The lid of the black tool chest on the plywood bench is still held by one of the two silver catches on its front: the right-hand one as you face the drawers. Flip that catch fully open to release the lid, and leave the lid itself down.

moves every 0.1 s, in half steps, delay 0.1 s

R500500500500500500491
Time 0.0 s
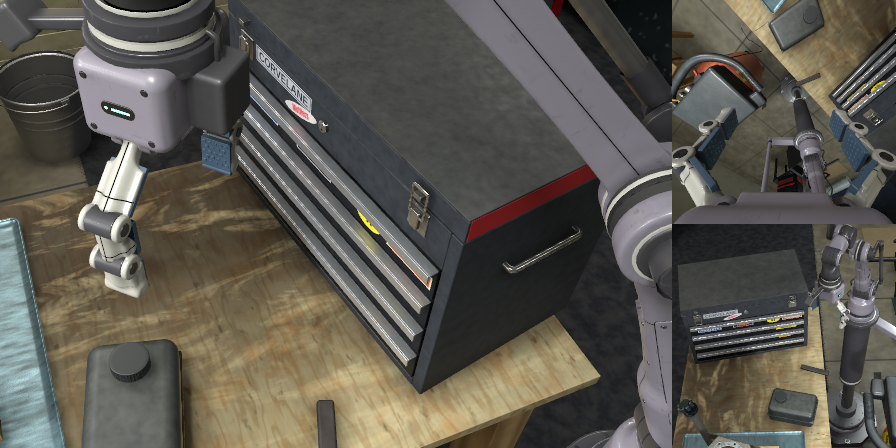C547 R481590330500600500536500593106

R511502510500494500500
R524504526500486502475
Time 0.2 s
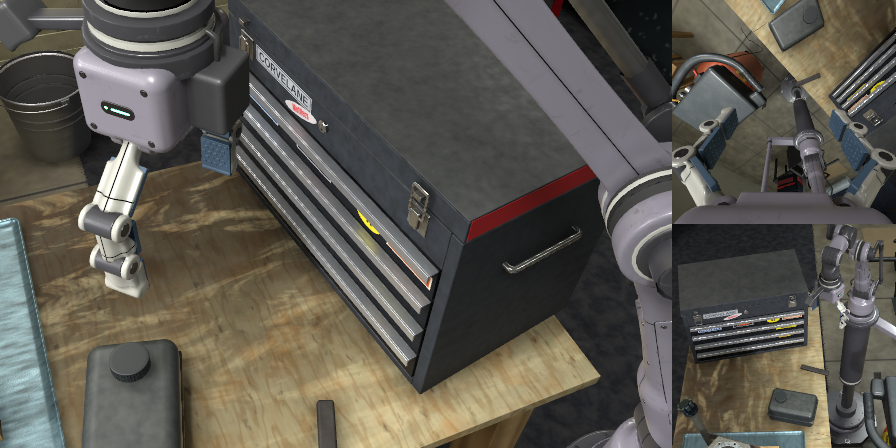C547 R481591330500600500536500593100

R541510545499476504500
R553512557499470506478
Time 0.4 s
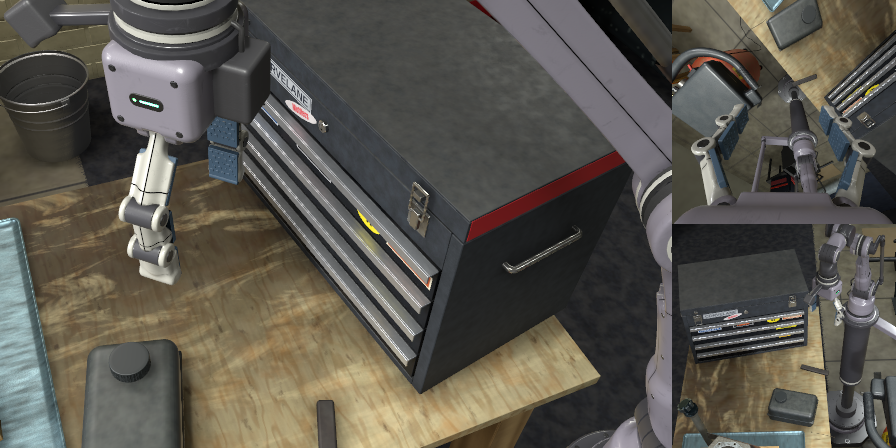C547 R484591334499600499530501596080

R560514565501466506500
R562514567501464506479
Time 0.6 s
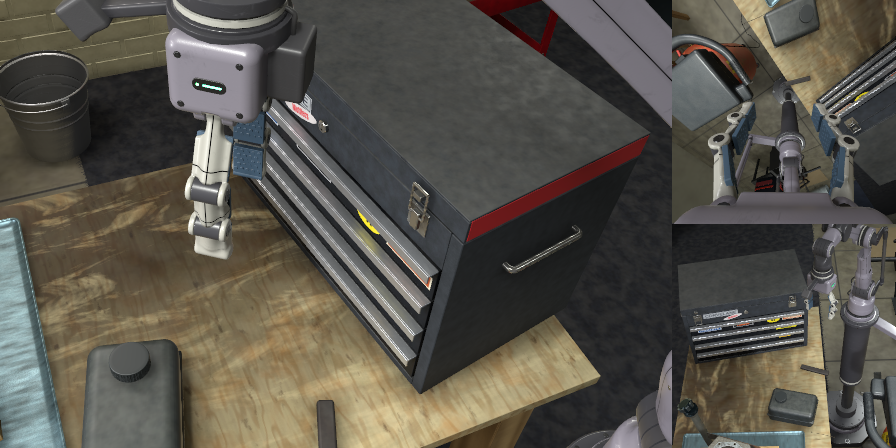C547 R491593341497600499518502598065

R562516567501464504500
R562518567501464504479
